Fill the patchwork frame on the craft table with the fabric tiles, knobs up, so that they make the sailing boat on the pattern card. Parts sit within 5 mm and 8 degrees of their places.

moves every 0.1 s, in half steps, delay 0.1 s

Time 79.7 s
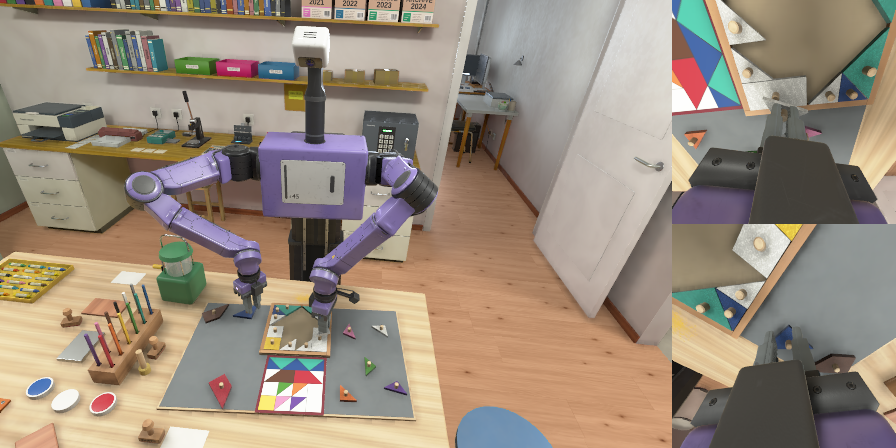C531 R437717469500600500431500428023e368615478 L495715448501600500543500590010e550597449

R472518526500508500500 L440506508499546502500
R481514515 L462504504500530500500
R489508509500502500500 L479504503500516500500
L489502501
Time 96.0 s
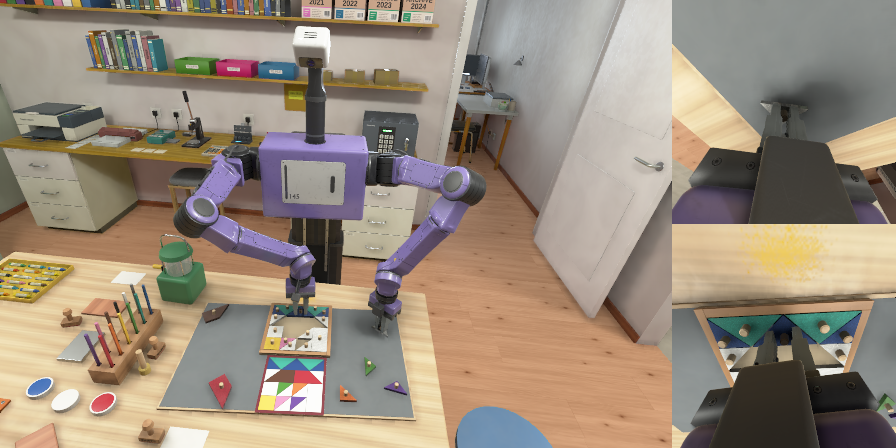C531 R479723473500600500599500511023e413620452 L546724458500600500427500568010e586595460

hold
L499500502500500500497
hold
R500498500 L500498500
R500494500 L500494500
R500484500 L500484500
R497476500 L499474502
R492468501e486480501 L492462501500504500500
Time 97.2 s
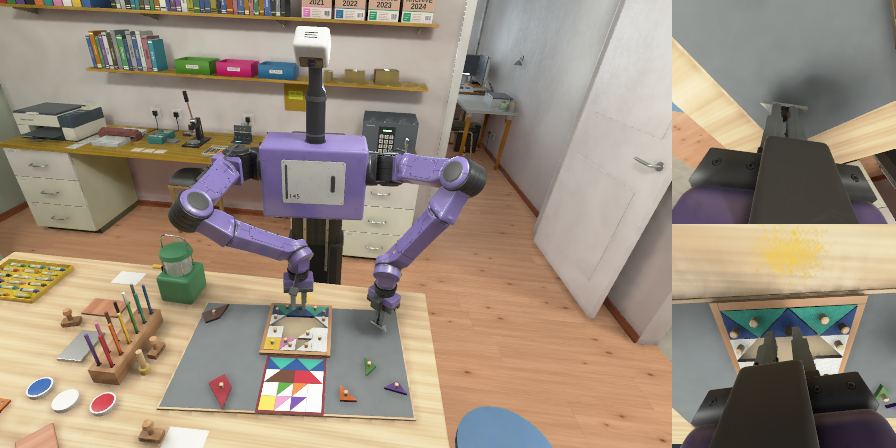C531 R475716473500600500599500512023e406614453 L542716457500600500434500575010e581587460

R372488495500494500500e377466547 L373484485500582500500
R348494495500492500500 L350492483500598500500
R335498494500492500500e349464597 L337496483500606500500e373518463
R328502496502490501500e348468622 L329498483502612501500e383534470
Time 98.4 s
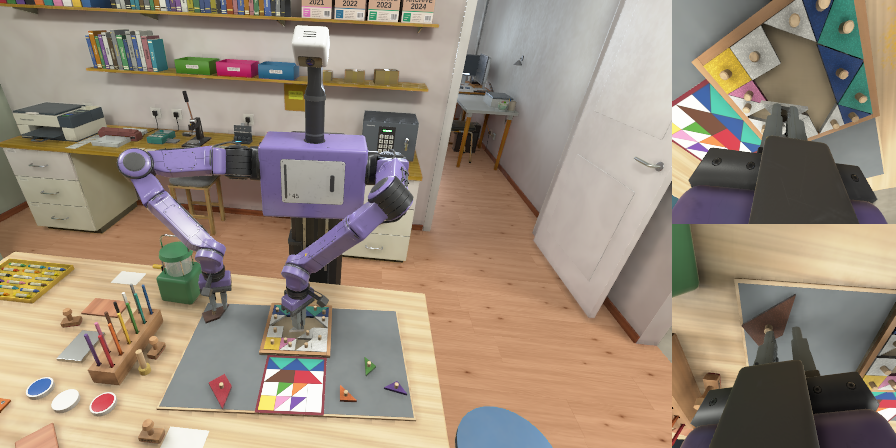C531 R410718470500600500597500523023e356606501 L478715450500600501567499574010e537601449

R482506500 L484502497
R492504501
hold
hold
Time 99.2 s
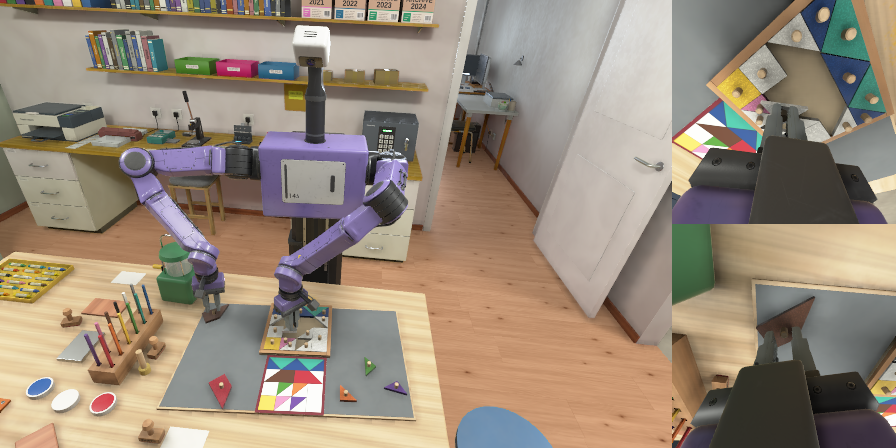C531 R405720470500600500597500524023e355608505 L474716449500600500575500566010e535604449

L500526500
L500526500
L500520500
L500516500
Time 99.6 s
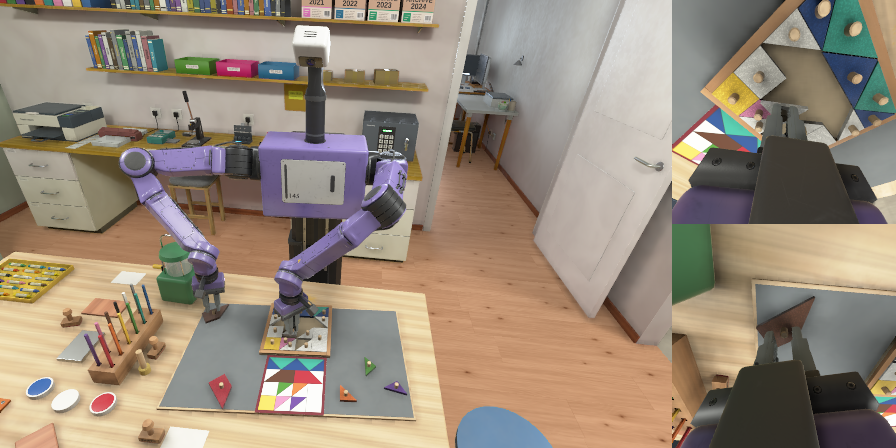C531 R405720470500600500597500524023e355608505 L474720449500600500577500564010e534607449

L498512499
L500510497
L500506497
L498504499
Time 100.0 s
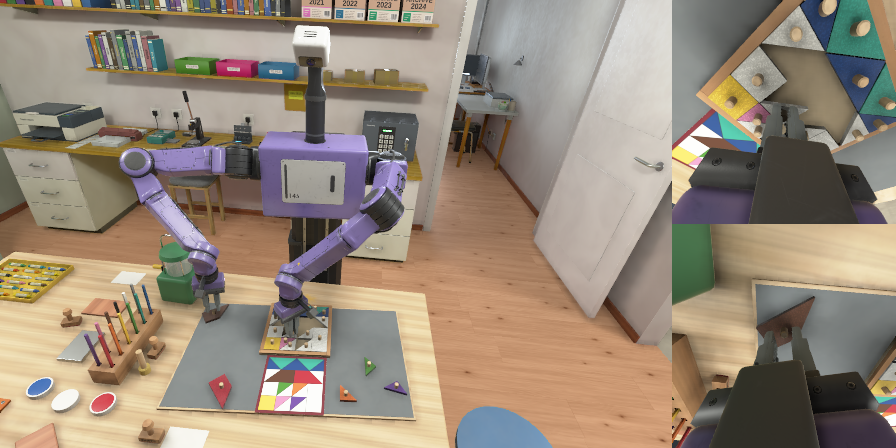C531 R405720470500600500597500524023e355608505 L474723449500600500577500564010e533608449

hold
hold
hold
L500502500500500500513
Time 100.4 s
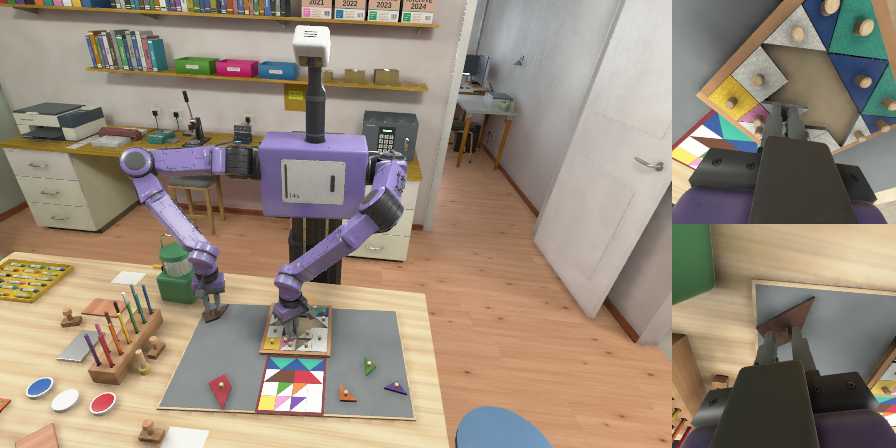C531 R406720470500600500597500524023e355607505 L473723449500600500577500564010e533609449

hold
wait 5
L500498500
L502494501
L502484501
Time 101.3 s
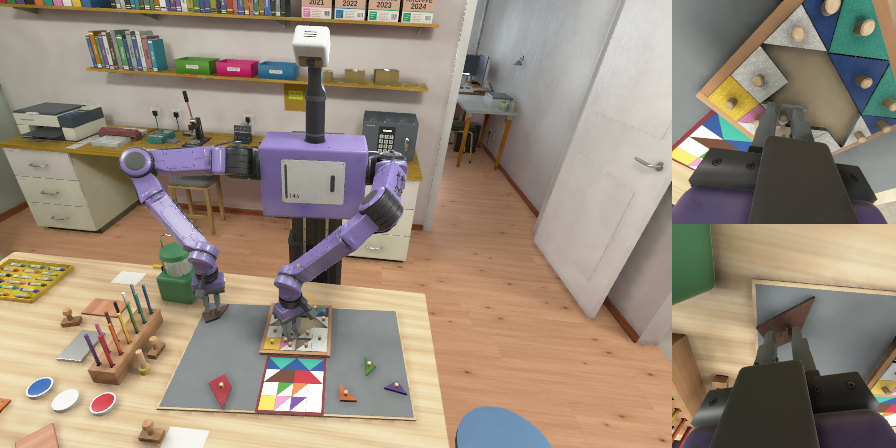C531 R405720470500600500597500524023e355608505 L473723449500600500577500564023e533609449

L503476500e513488498
L507468495
L515464492500496500500
L534466485500492500500
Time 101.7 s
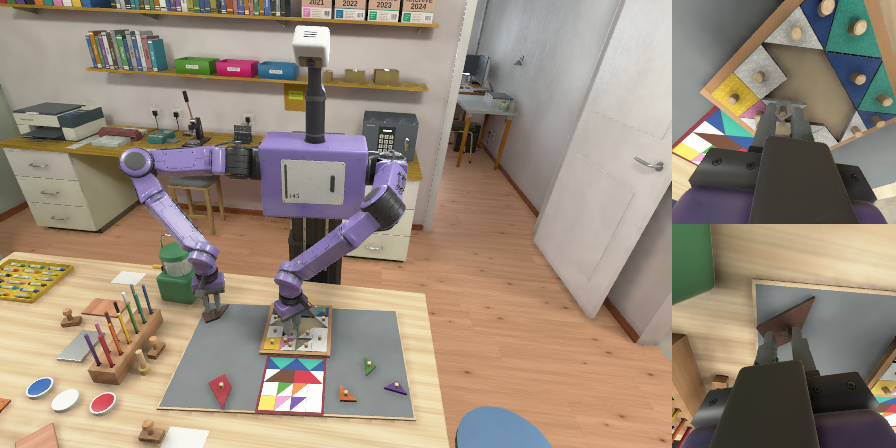C531 R405720470500600500597500524023e355608505 L474719449500600500577500564023e536606449

L556470475500488500500
L583480463500482500500
L605486453500478500500e586476498
L622494445500474500500e599484502
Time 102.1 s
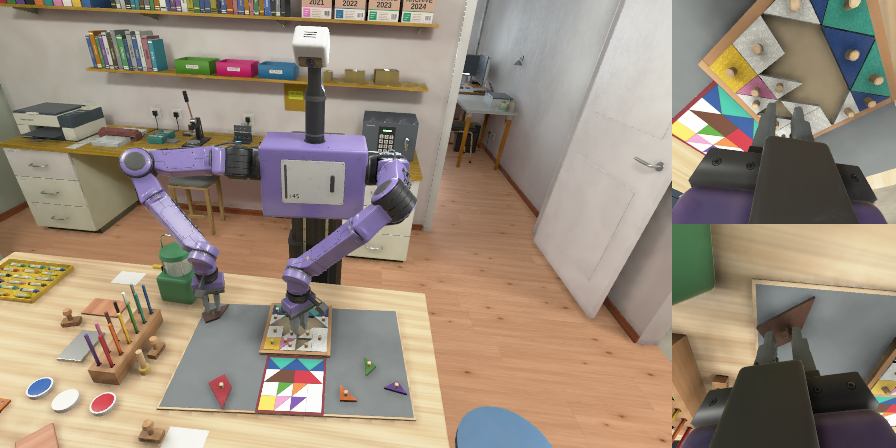C531 R405720470500600500597500524023e355608505 L482715445500600500573500568023e542601449

L635498440501472498500e610486508
L640502437500470500500e607490514
L639506438500470500500e600496519
L634514441500472500500e591506521
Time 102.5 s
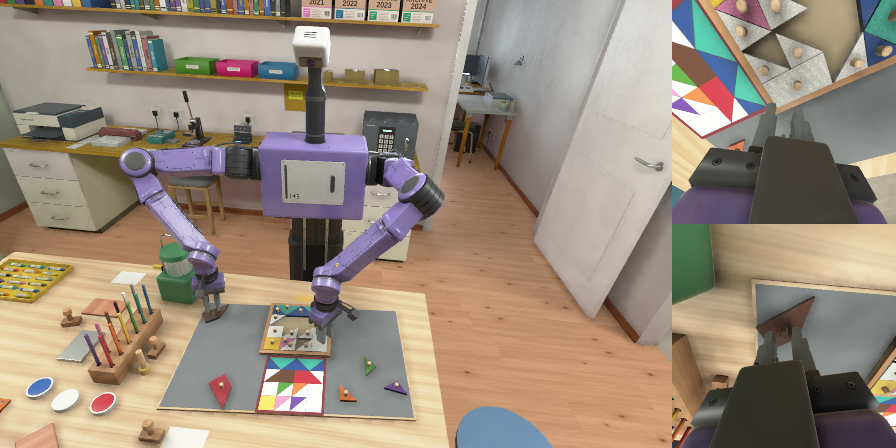C531 R406720470500600500597500524023e355608505 L503714435500600500562500579023e559598450

L622518445500474500500e575510520
L605522453501478498500e561514519
L585522463501482498500e543516514
L562520472500486500500e535516512
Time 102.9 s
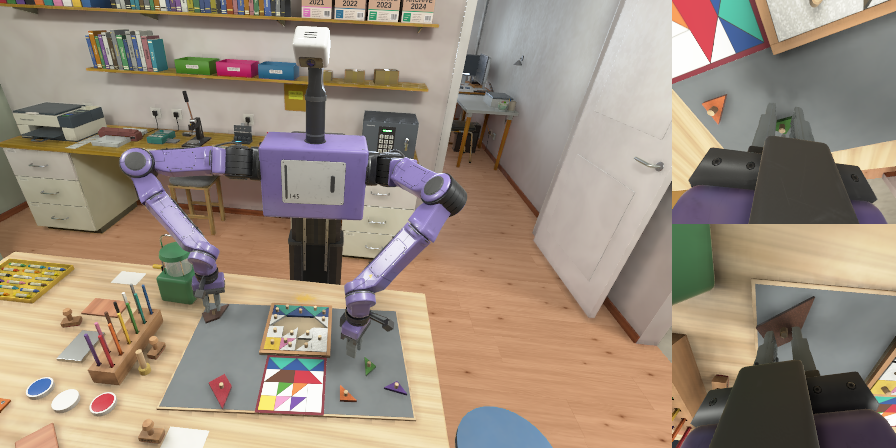C531 R406720470500600500597500524023e355608505 L525717425499600500547500588023e575600454

L543516482
L526512488498494499500
L514506493
hold
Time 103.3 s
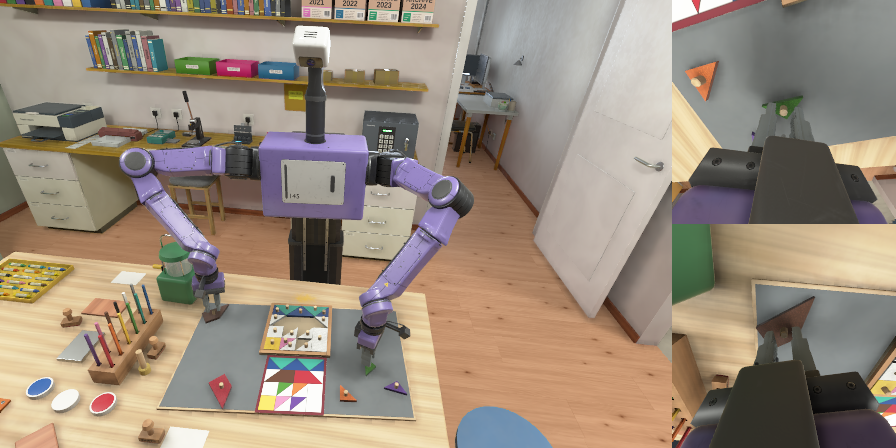C531 R406720470500600500597500524023e355608505 L533720422500600500543500590023e578602455

L501500498
L500500500
hold
hold
L500508500
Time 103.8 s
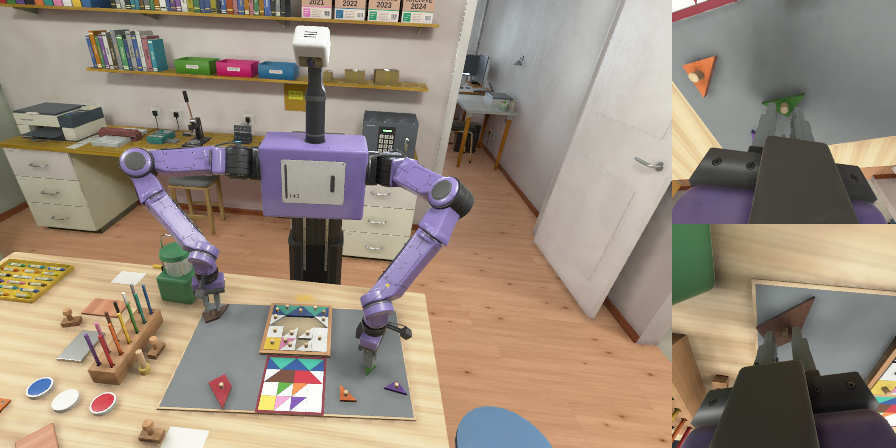C531 R406720470500600500597500524023e355608505 L533720422500600500542500591023e578602454

L499514502
L500520503
L502522501
L502518501
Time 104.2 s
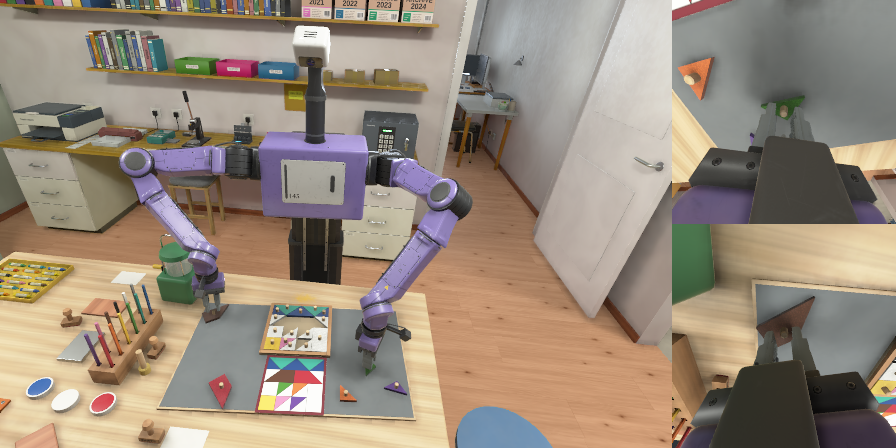C531 R405720470500600500597500524023e355608505 L533723422500600500542500591023e577603454

L500512500
hold
hold
hold
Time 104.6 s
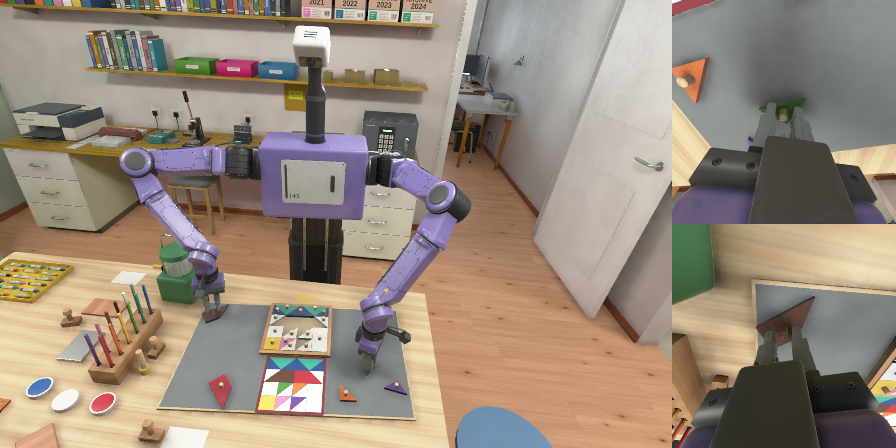C531 R406720470500600500597500524023e355608505 L533724422500600500542500591023e576605454

L500500500500500500485
hold
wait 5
L500498500
L500494500
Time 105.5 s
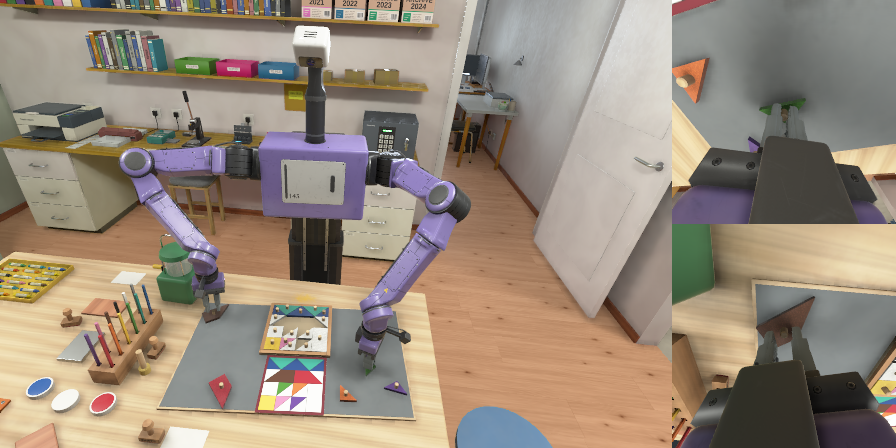C531 R406720470500600500597500524023e355608505 L533724422500600500542500591010e576605454

L500484500
L499474502
L495464503500494500500
L486458507500484500500e503470505
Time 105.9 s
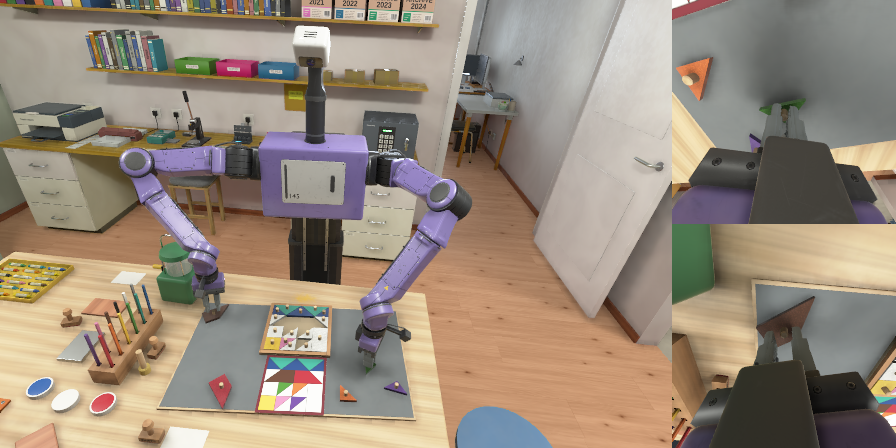C531 R406720470500600500597500524023e355608505 L533721422500600500542500591010e577602454

L470460516502466501500e493468502
L452466525502448501500e473466495
L429476536502424501500e439464484
L410484546500404500500e414460480
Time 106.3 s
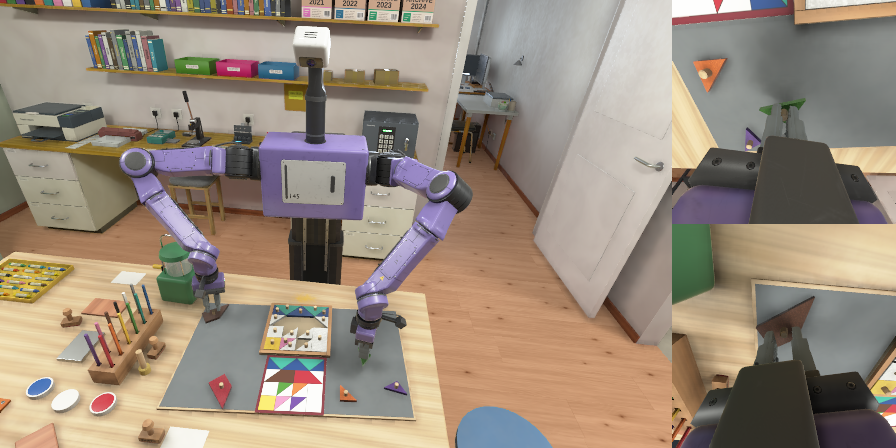C531 R406720470500600500597500524023e355608505 L528715425499600500523500597010e576598454

L393492553501386498500e388464479
L382496559501374498500e370464485
L377498562502368501500e355470493
L375500564502366501500e349468506
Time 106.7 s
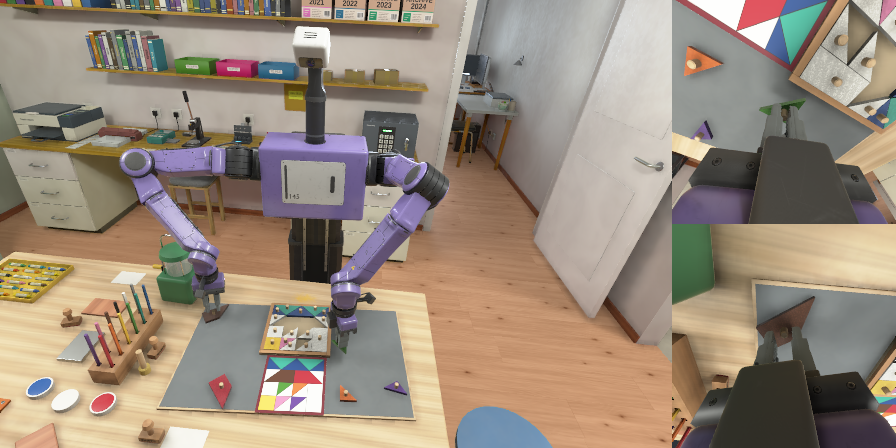C531 R405720470500600500597500524023e355608505 L507714435500600500451500587010e553590451

L375500564502366501500e348474519
L377502562502366501500e352484530
L384504560500372500500e382498529
L395506554500384500500e416516520
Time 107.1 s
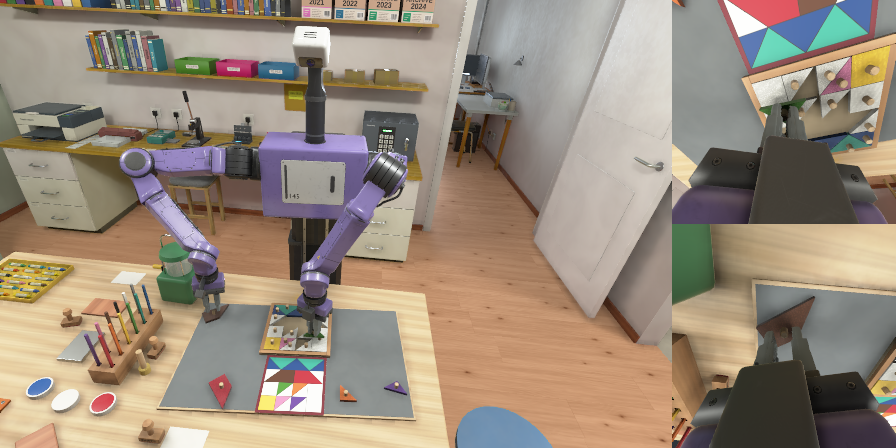C531 R405720470500600500597500524023e355608505 L487714445500600500404500529010e528586455

L411508547500402500500e448526511
L427508538500418503500e468530504
L445508526500440503500e482528500
L463506518502458501500e493524496
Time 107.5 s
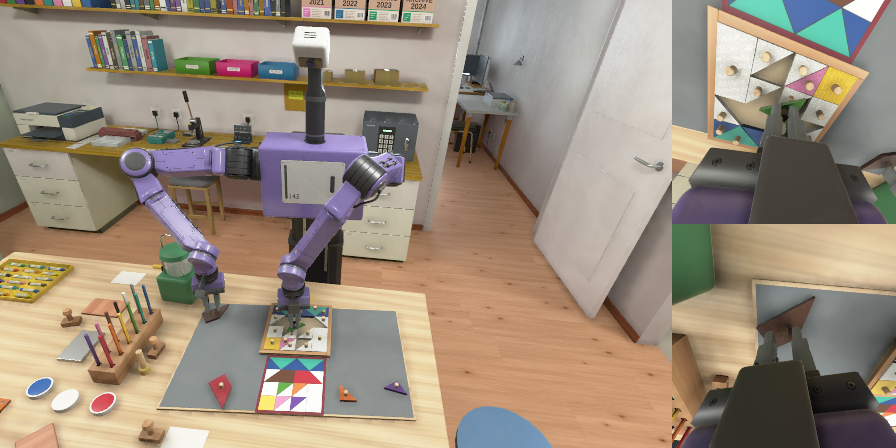C531 R405720470500600500597500524023e355608505 L475715451500600500402500482010e521590456

L477504512500474500500e500520494
L488502508500486500500e505514494
Le507508495
hold
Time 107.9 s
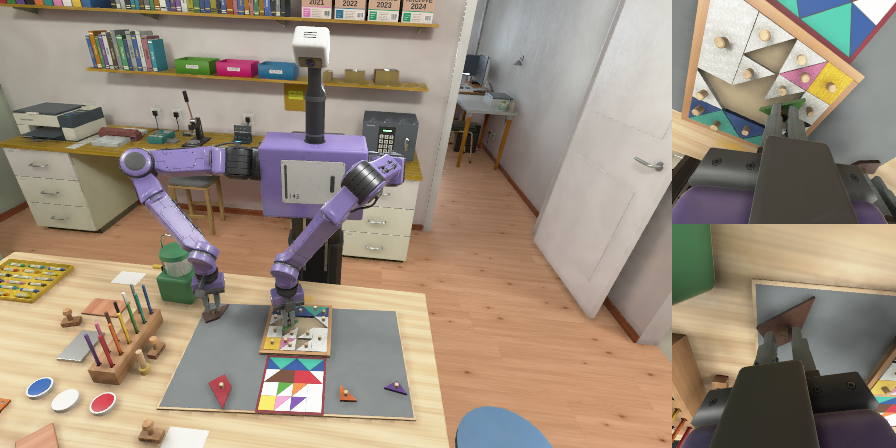C531 R405720470500600500597500524023e355608505 L470716454500600500406500467010e521594455

hold
hold
R500504500 L500508500
R500510500 L501514498500498500500e505518494
R500516500 L501522498e505530491
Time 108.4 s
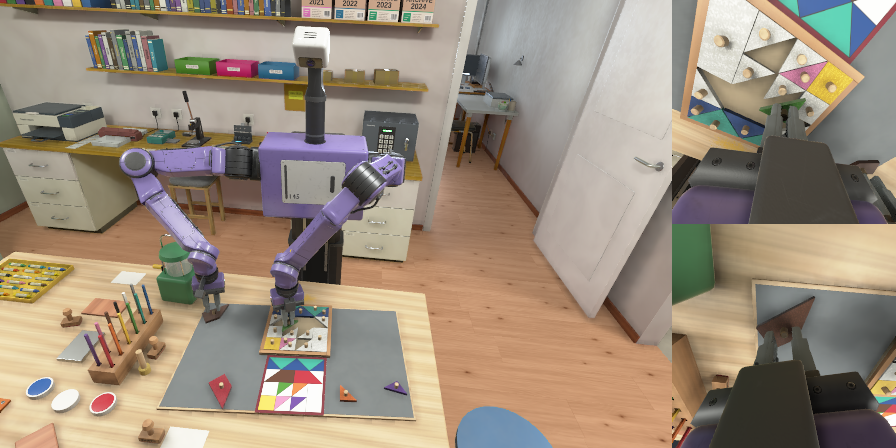C531 R405720470500600500597500524023e355608504 L470716454500600500406500467010e521595455

R500518500 L501524498e509534489
R500518500 L500524500e507528492
R500514500 L500520500e509528492
R500510500 L498516499e512526492
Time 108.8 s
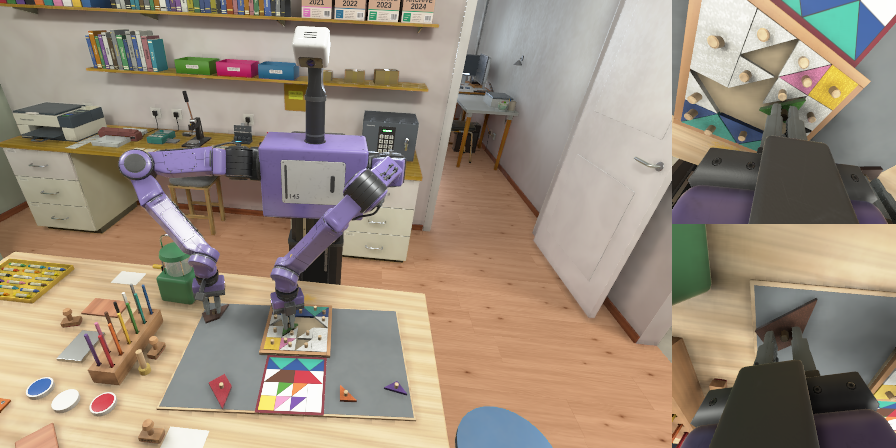C531 R405723470500600500597500524023e356608501 L470720453500600500406500466010e523600453

R500506500 L498512496e512526492
L500512494e511522494
L500512494e514522493
hold
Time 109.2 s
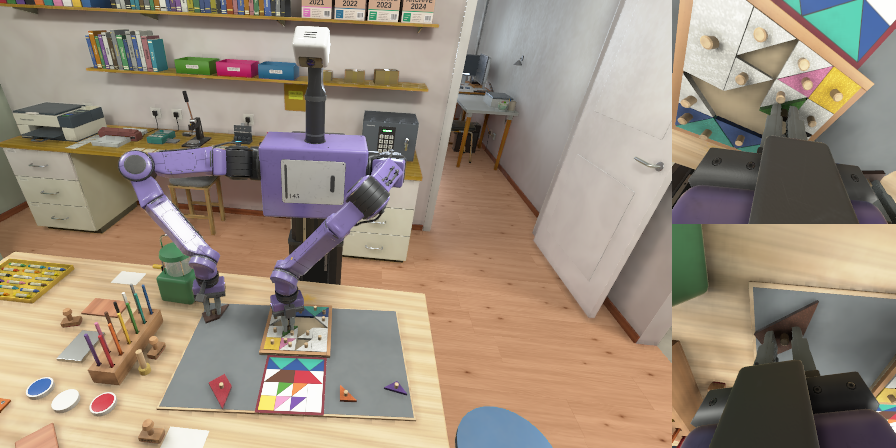C531 R405724470500600500597500524023e356608500 L470722453500600500406500466010e525604452

hold
hold
hold
L500500500
hold
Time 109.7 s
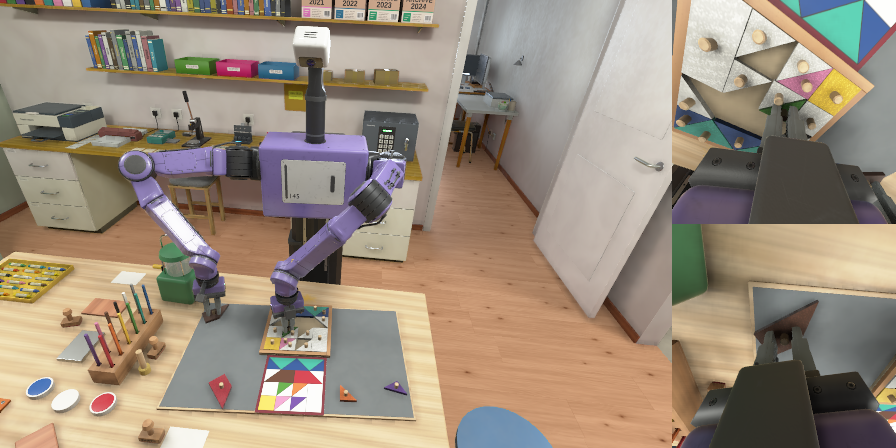C531 R405724470500600500597500524023e356608500 L470723453500600500406500466010e526604452

hold
hold
R500500500500500500485 L500500500500500500513
hold
hold
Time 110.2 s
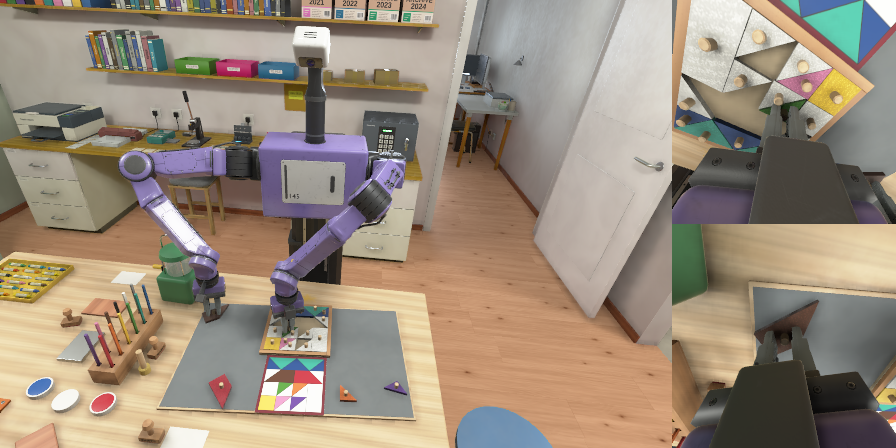C531 R405724470500600500597500524010e356608500 L470723453500600500406500466023e526604452

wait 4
R500498500
R500494500 L498498499
R500486500 L498490499
R500474500 L500480500
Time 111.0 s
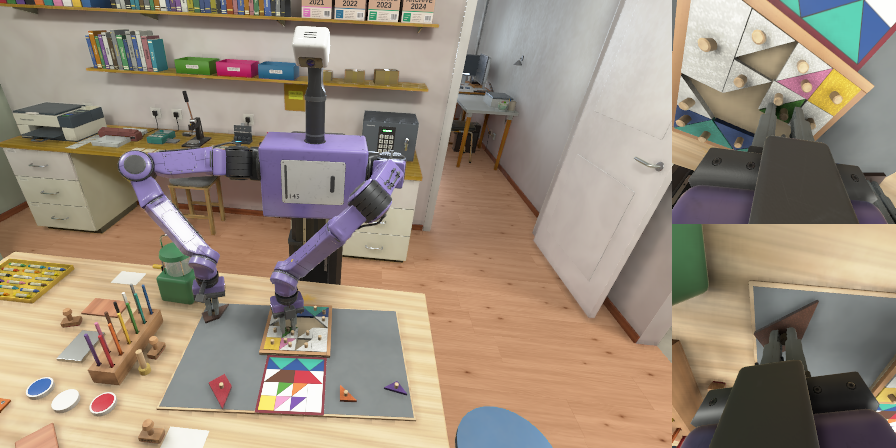C531 R405723470500600500597500524010e356608501 L470722453500600500406500466023e526604452

R504464501500504500500 L504470498500502500500
R508458499500512500500 L507464495500504500500
R518460500500528500500 L512464486500508500500
R528466498500546500500 L520470477500512500500
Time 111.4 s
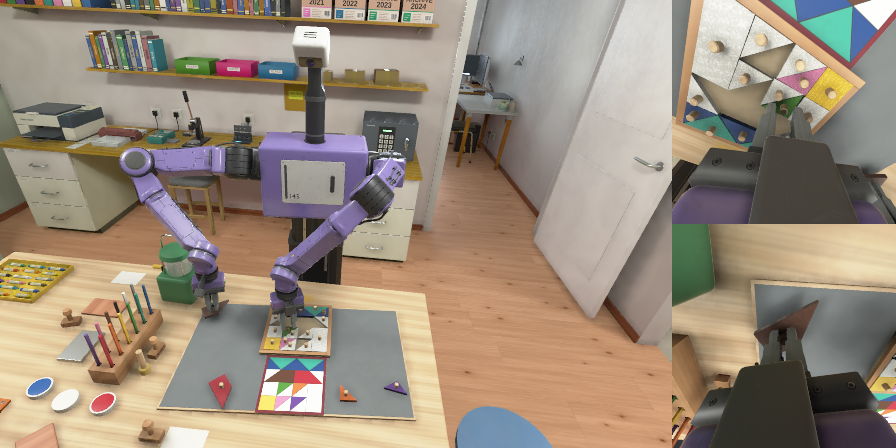C531 R406718470500600500598500520010e354608506 L471718452500600500405500468023e527601452

R542474494500568500500 L529478464500520500500e543492490
R552482492500588500500 L539486455500526500500e553500488
R563490491500606500500 L547494446500532500500e560512486
R572496491500618500500e536496410 L553498440500534500500
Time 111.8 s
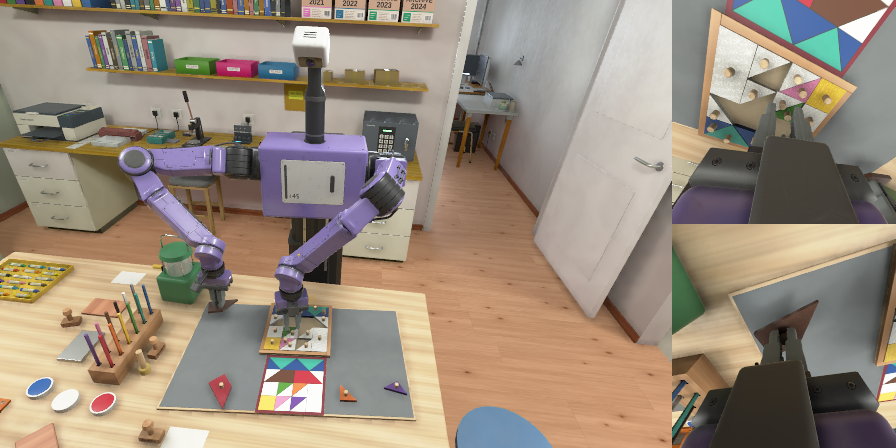C531 R414714469500600500596500473010e357605499 L476714445500600500402500481023e535599450

R576500492500624500500e539502409 L554500435500536500500
R579500492500628500500e541512416 L555500434500538500500
R579500492500630500500 L554500435500538500500
R579500492500630497500 L554500435498538499500
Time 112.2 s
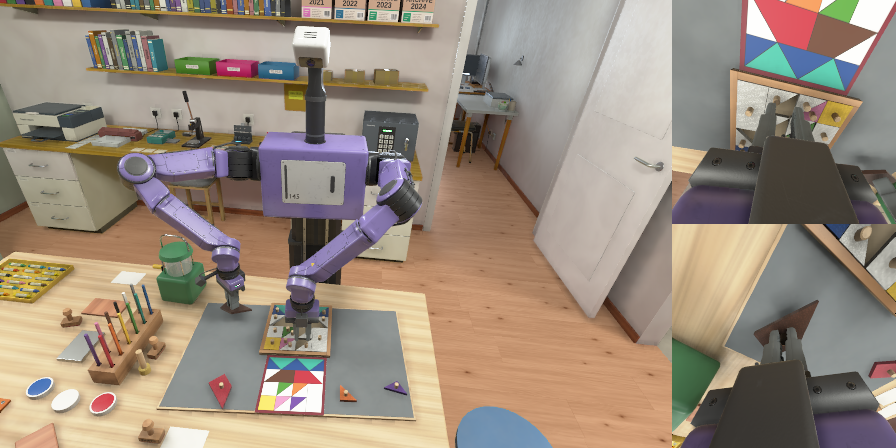C531 R425714468499600500562501422010e362606488 L484714436500600501400500500023e543601448

R578500493500630497500 L554500435498536499500
R576500492498628499500e550520437 L555500437500536500500
R576500492500628500500e551524441 L555500437500538500500e533512499
R576500492500630500500e553526445 L555500434500538500500e546522503
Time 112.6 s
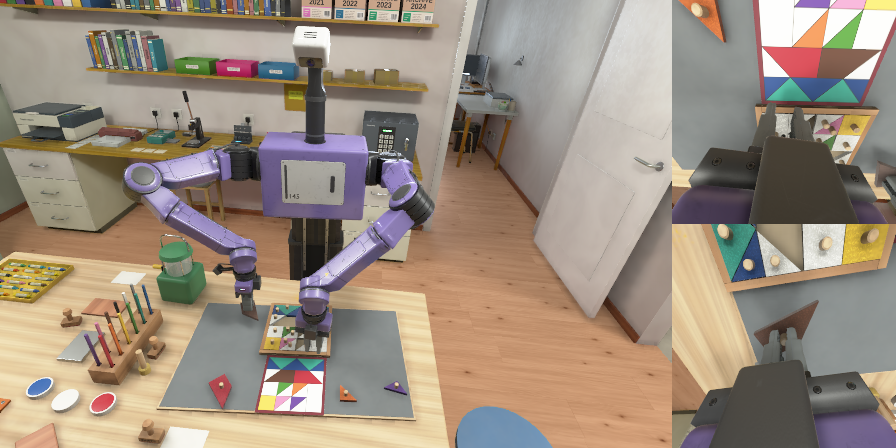C531 R439714466499600500484500401010e372609473 L494714424500600501403500524023e553605448

R578498493500630500500e555524450 L555500434498538499500e546526505
R576500492498630499500e556526454 L557502435500538500500
R579500492498628499500e558522455 L555502437500538500500
R576502492498628499500e561520458 L555506437500538500500
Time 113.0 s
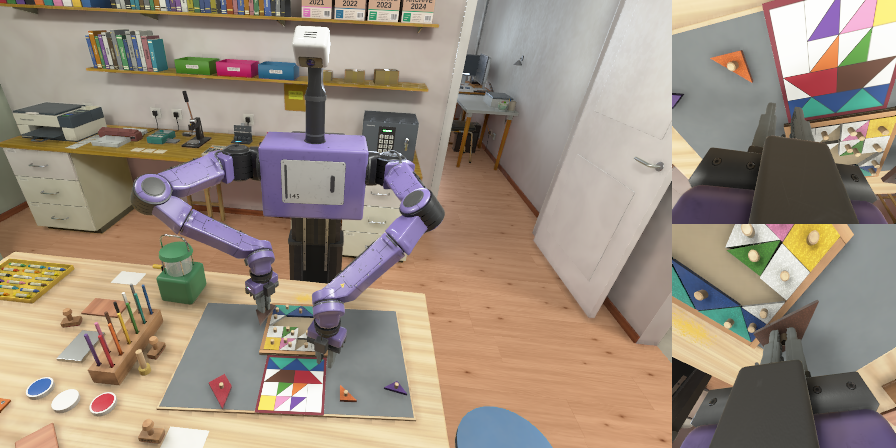C531 R452714465499600500421499438010e382613464 L503714413500600501411500545023e561609449

R573504492498622499500e558524463 L550512440498534499500
R566506494501614498500 L547516443497532500500
R556508493501598498500 L539522452497528500500
R549508495501582498500 L536522459500524500500
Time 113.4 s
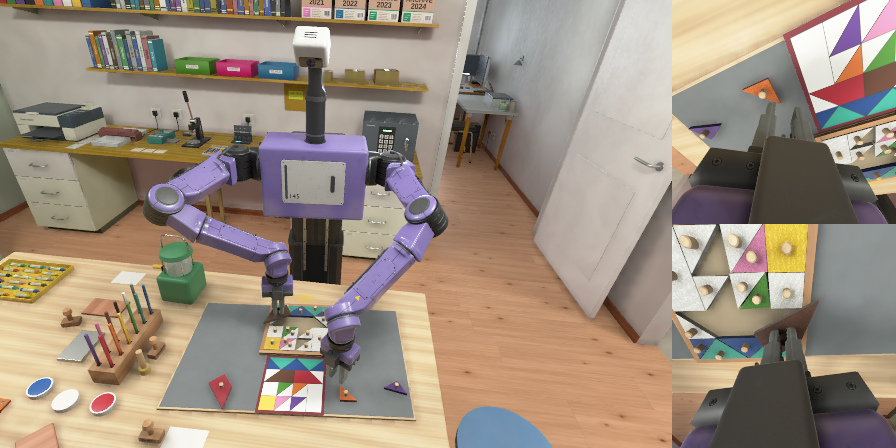C531 R464715463500600500400500500010e392617458 L511716403500600500421500561023e563614450

R535506496498562499500e532516488 L526520470500518500500
R525506498498544499500 L518516479500512500500
R514504499498526499500 L509510487
R508502499500514500500 L504506493498504499500
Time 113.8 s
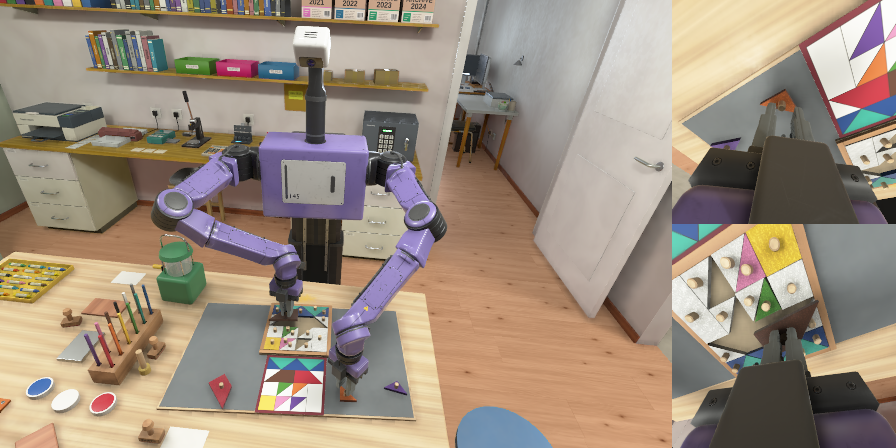C531 R469716463500600500404500529010e396619457 L515719399500600501426499567023e563618450

R504500498500506500500
L501502498
R500500500
hold
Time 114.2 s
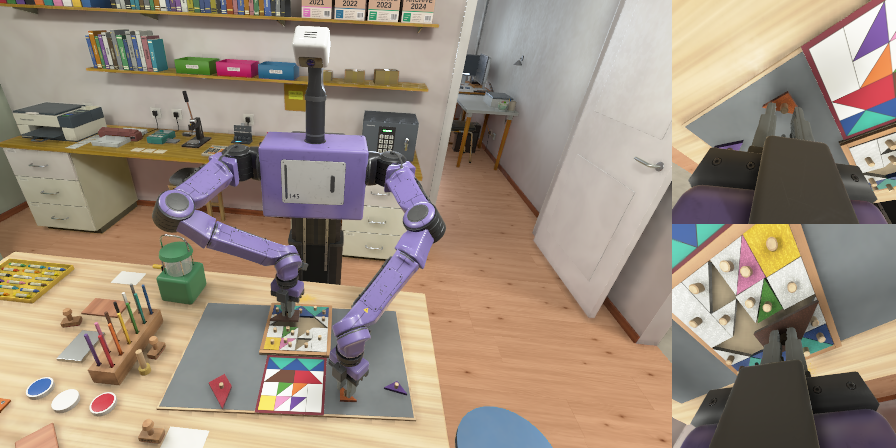C531 R469716463500600500405500533010e397619456 L515720398500600500427500568023e562618450

hold
R499508502 L499504502
R499516502 L499510502
R499522502 L499516502
R500524500 L500518500
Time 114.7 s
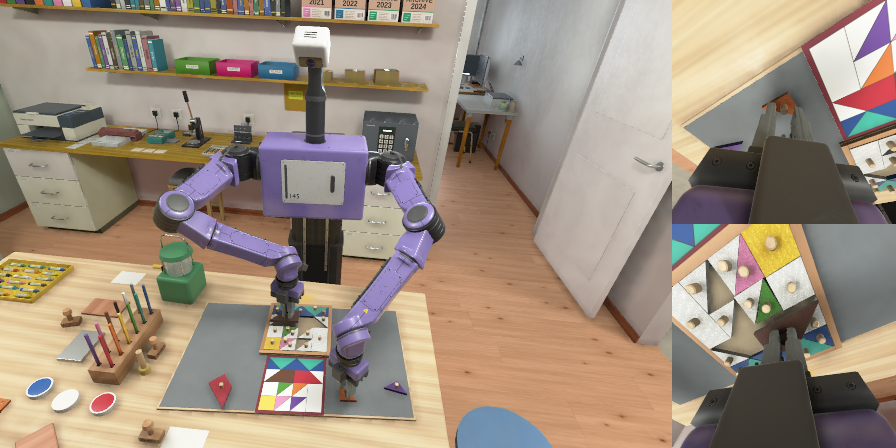C531 R469718463500600500405500532010e397620456 L515721398500600500427500568023e562619450

R500522500 L500516500
R500520500 L500514500
R500516500 L499510502
R499512502 L500506500
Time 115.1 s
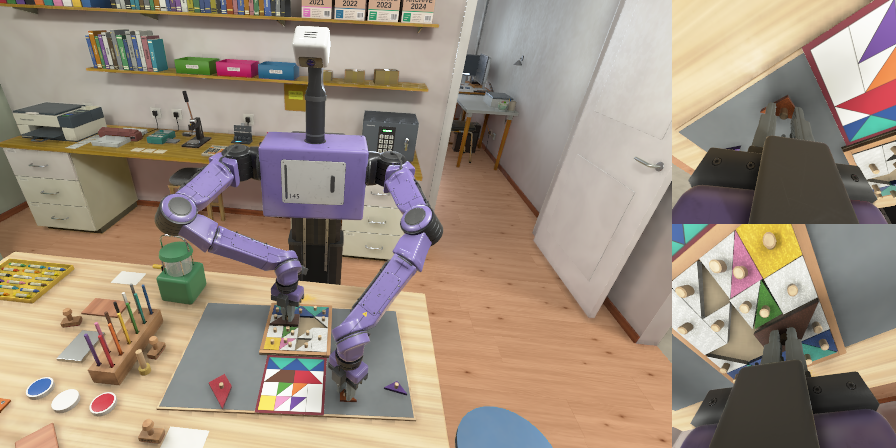C531 R469721463500600500405500533010e398622456 L515724398500600500427500568023e561621450

R499510502
hold
R498504499
hold
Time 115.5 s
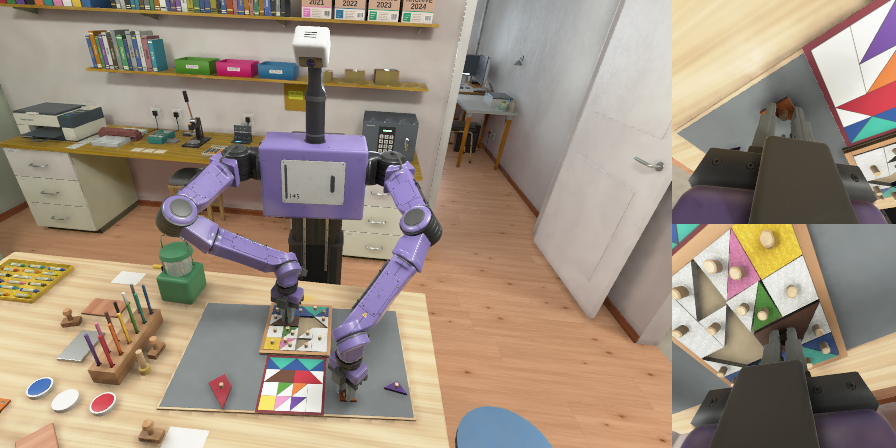C531 R469723463500600500405500532010e398623456 L515724398500600500427500568023e561621450

hold
R500500500500500500513 L500500500500500500485
hold
hold
hold
